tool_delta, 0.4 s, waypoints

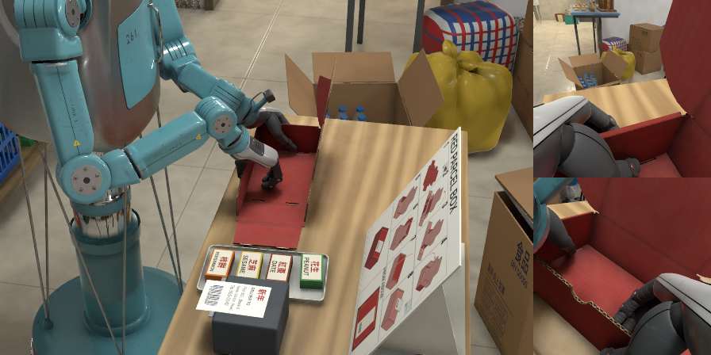R -26 998 1495, -15 94 30, 99 15 1, 31, tips 15 24 124, 21 70 125, 4 69 124. L 58 1001 1641, 62 76 -22, -17 -15 -97, 5, tips 17 -37 123, 21 -57 123, 4 -58 123. Base. Camera 1020, 0 55 83, 100 0 0

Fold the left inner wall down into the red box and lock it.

R496500512503501500503t496508498i500500500m499521506 L512500494500499500495t497492498i500500500m500498502 B500500500
